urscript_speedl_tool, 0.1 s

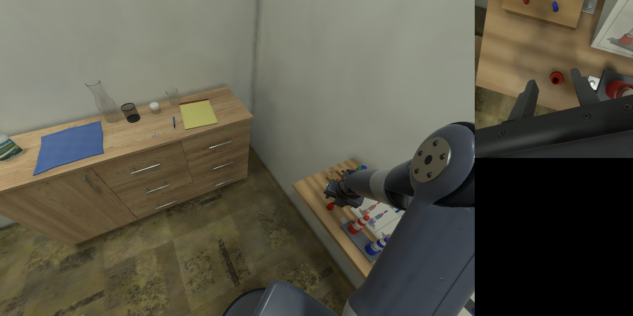R 379 664 369, 18 94 28, 84 0 -55, 50. Base. Camera 732, 0 75 66, 100 0 0

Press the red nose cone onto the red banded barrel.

speedl(in_tool([-0.005, -0.004, 0.023, 0.00, 0.00, 0.00]), a=5)
rq_move(140)
set_base([0.000, 0.000, 0.00])
